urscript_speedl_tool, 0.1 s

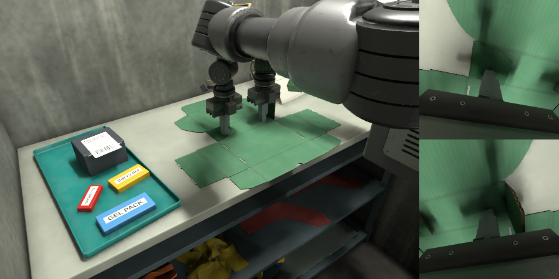R 168 508 929, 0 100 0, 85 0 53, 0. L 28 501 842, 0 100 0, 85 0 53, 0. Base. Camera 523, -2 54 84, 100 4 0

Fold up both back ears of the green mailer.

speedl(in_tool([0.000, 0.000, 0.000, 0.00, 0.00, 0.00]), a=5) # right
rq_move(255) # right
speedl(in_tool([0.003, -0.002, -0.043, 0.00, 0.00, 0.00]), a=5) # left
rq_move(255) # left
set_base([0.000, 0.000, 0.00])
